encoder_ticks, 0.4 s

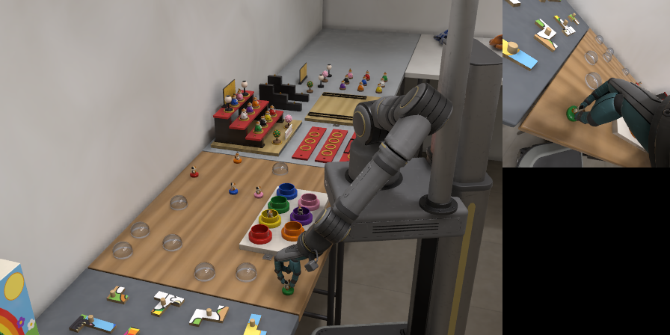R joints -105 57 -45 120 4 26 104, 310 236 32, 0 0 -100, 81 -59 0, 3, tips 12 29 105, 13 51 106, 6 37 59. Torso joints 553. Base. Camera 418 1363 936, -2 -89 -46, -100 4 -3
850,2695,1530,3414,2095,2347,3231,3,12,29,105,13,51,106,6,37,59,553,0,0,2048

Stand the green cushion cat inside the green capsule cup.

808,2568,1436,3479,2053,2460,3271,0,13,33,104,13,48,105,6,37,59,552,0,0,2048
